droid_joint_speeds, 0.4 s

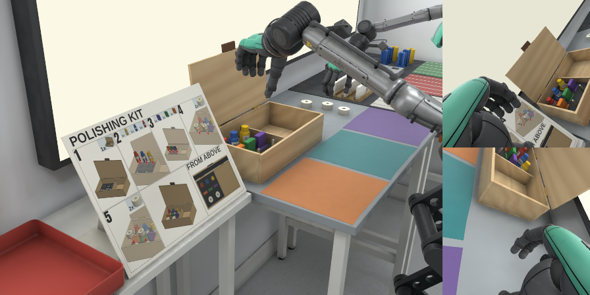R joints 64 113 -77 99 138 -50 -73, 351 -531 902, 3 -2 -100, 78 63 1, 56, tips 15 11 124, 24 82 126, 6 82 125, -10 40 66, -21 39 60. L joints 99 64 -70 97 122 -60 -32, 538 168 1141, 17 -32 -93, -42 83 -36, 51, tips 15 -14 125, 21 -80 125, 4 -80 125, -12 -81 122, -28 -83 110. Torso joints 235. Base. Camera 442 1135 1439, 17 -89 -42, -98 -19 0

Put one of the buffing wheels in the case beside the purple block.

[0.06, -0.16, -0.27, -0.48, 0.23, -0.25, -0.55, 0.42, 0.000, 0.000, 0.000, 0.000, 0.000, 0.000, 0.000, 0.000, 0.000, 0.000, 0.000, 0.000, 0.000, 0.000, 0.000, 0.00, 0.00, 0.00, 0.00, 0.00, 0.00, 0.00, 0.46, 0.000, 0.000, 0.000, 0.000, 0.000, 0.000, 0.000, 0.000, 0.000, 0.000, 0.000, 0.000, 0.000, 0.000, 0.000, 0.000, 0.000, 0.000, 0.000]
